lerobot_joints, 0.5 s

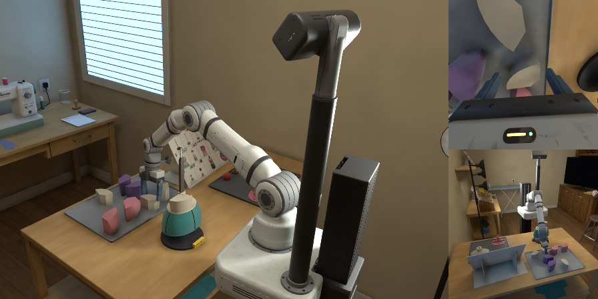R joints 16 65 67 11 54 75, 702 -148 66, -5 17 -98, -99 12 7, 87. Torso joints 599. Base. Camera -305 964 977, 46 -78 -42, -86 -52 4
{"j1.pos": 15.9, "j2.pos": 65.0, "j3.pos": 66.8, "j4.pos": 10.8, "j5.pos": 54.4, "j6.pos": 74.7, "grip.pos": 79, "t1.pos": 599.3, "forward.pos": 0.0, "left.pos": 0.0, "turn_left.pos": 0.0}

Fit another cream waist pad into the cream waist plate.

{"j1.pos": 15.8, "j2.pos": 65.6, "j3.pos": 66.8, "j4.pos": 10.9, "j5.pos": 53.6, "j6.pos": 74.6, "grip.pos": 73, "t1.pos": 599.3, "forward.pos": -0.2, "left.pos": 0.0, "turn_left.pos": 0.0}
